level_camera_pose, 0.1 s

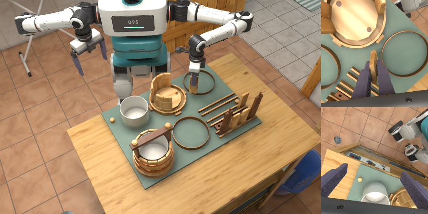R -339 1003 972, 0 100 0, 71 0 70, 128. L 143 1138 972, 1 100 0, 19 0 98, 14. Base. Camera 1282, -2 81 58, 100 2 0
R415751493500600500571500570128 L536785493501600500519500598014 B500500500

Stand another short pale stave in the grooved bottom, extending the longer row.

L523785499500600500537500593000
